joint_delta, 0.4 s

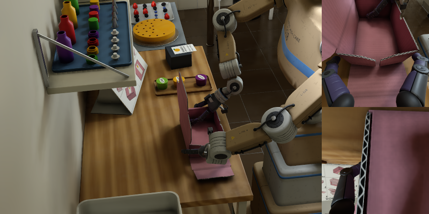R joints 69 5 -132 86 -25 -67 66, 460 -110 23, 77 2 -63, -2 100 0, 11, tips 0 -16 145, 0 11 145. L joints 52 22 -72 43 -54 29 101, 433 106 38, 1 -81 -59, -100 -2 1, 126, tips 0 92 134, 0 -91 135. Torso joints 588. Base. Camera 660 1454 1237, -4 -81 -59, -99 9 -6

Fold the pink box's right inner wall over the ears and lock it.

R505502496517501483501568t500467501i500536502 L500517509518490497500500t500500500i500500499 B500500500
